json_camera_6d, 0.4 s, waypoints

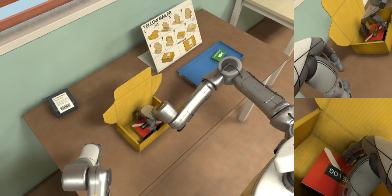R -4 130 1267, 1 61 79, -68 -58 45, 84, tips 10 -2 134, 25 98 136, 7 99 135, -11 99 131. L -191 247 982, 1 49 87, -4 87 -49, 10, tips 17 -32 122, 18 -70 124, 7 -47 80, -11 -43 71. Base. Camera 1901, 0 -61 -79
{"right": {"position": [-0.004, 0.130, 1.267], "rotation": [-0.733, 0.541, -0.414, -0.681, -0.576, 0.453], "gripper": 0.084, "thumb": [0.010, -0.002, 0.134], "index": [0.025, 0.098, 0.136], "middle": [0.007, 0.099, 0.135], "ring": [-0.011, 0.099, 0.131]}, "left": {"position": [-0.191, 0.247, 0.982], "rotation": [0.999, 0.032, -0.027, -0.042, 0.869, -0.493], "gripper": 0.010, "thumb": [0.017, -0.032, 0.122], "index": [0.018, -0.070, 0.124], "middle": [0.007, -0.047, 0.080], "ring": [-0.011, -0.043, 0.071]}, "base": [0.000, 0.000, 0.000]}

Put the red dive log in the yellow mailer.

{"right": {"position": [-0.004, 0.140, 1.281], "rotation": [-0.733, 0.540, -0.414, -0.680, -0.577, 0.451], "gripper": 0.069, "thumb": [0.010, 0.030, 0.134], "index": [0.024, 0.081, 0.135], "middle": [0.006, 0.090, 0.134], "ring": [-0.010, 0.094, 0.131]}, "left": {"position": [-0.191, 0.247, 0.982], "rotation": [0.999, 0.033, -0.027, -0.042, 0.869, -0.494], "gripper": 0.010, "thumb": [0.017, -0.032, 0.122], "index": [0.018, -0.070, 0.124], "middle": [0.007, -0.047, 0.080], "ring": [-0.011, -0.043, 0.071]}, "base": [0.000, 0.000, 0.000]}
